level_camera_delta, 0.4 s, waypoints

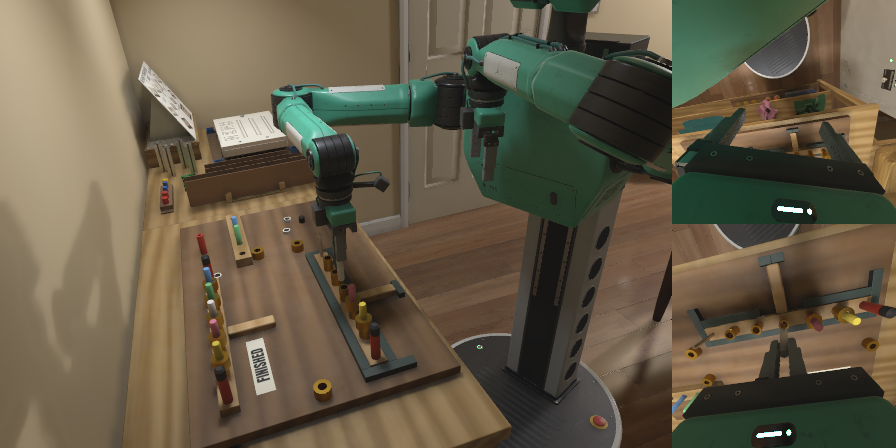R -33 516 787, -1 100 0, 29 0 -96, 13. L 266 384 881, 1 100 1, -6 1 -100, 110. Base. Camera 678, -4 50 87, 100 8 0

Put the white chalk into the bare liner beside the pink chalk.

R504518500499500501496 L500500500 B500500500
